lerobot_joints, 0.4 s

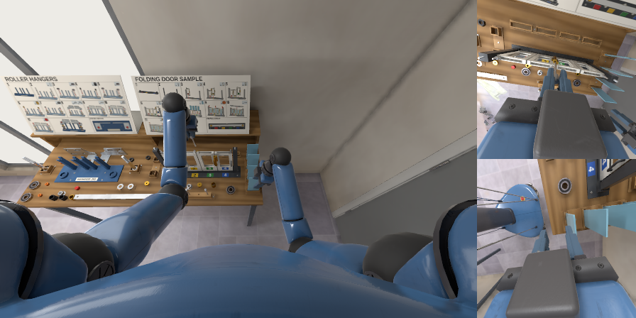R joints -10 2 109 19 -108 -74, 434 -84 217, 0 31 -95, 100 1 0, 36. L joints 1 29 95 0 -111 0, 621 221 340, 22 0 -98, 1 -100 0, 12. Torso joints 845. Base. Head 0 58. Camera 99 0 956, 53 0 -85, 0 -100 0
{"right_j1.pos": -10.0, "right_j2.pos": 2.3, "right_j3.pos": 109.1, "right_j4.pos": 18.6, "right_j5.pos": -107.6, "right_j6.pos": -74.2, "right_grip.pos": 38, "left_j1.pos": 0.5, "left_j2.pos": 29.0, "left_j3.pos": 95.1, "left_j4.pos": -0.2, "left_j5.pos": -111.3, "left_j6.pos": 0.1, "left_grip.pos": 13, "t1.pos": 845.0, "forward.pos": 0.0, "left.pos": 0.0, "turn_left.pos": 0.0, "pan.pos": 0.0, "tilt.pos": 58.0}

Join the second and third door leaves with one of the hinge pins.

{"right_j1.pos": -10.0, "right_j2.pos": 2.3, "right_j3.pos": 109.2, "right_j4.pos": 18.6, "right_j5.pos": -107.6, "right_j6.pos": -74.2, "right_grip.pos": 38, "left_j1.pos": 0.5, "left_j2.pos": 32.0, "left_j3.pos": 85.2, "left_j4.pos": -0.2, "left_j5.pos": -110.7, "left_j6.pos": 0.1, "left_grip.pos": 0, "t1.pos": 845.0, "forward.pos": 0.0, "left.pos": -0.1, "turn_left.pos": 0.0, "pan.pos": -0.1, "tilt.pos": 58.0}
